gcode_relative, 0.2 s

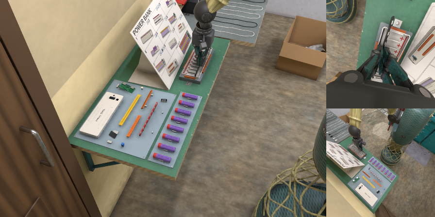R 608 -400 71, 1 0 -100, 96 -27 1, 3. Camera 650 665 926, 8 -67 -74, -100 -9 -3

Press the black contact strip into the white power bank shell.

G91 G1 X-9.0 Y-17.1 Z-3.5 A0.0 B0.0 C0.0 S0.0
